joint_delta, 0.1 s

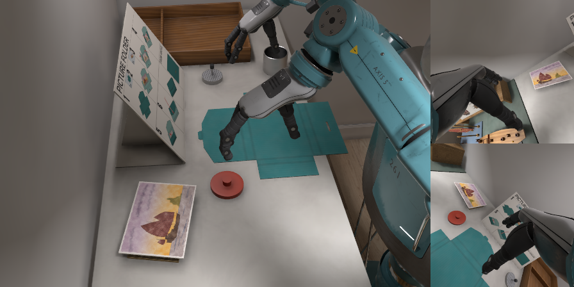R joints -35 72 91 134 94 -97 26, 330 -427 282, 0 0 -100, 100 0 0, 96, tips 15 -12 123, 21 106 124, 4 106 125. L joints 138 9 -82 88 90 -98 79, 472 -21 405, 0 0 -100, -100 0 0, 96, tips 15 12 123, 21 -106 124, 4 -106 125. Torso joints 238. Base. Camera 687 468 931, -19 -68 -71, -96 29 -2

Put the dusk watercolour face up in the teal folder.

hold
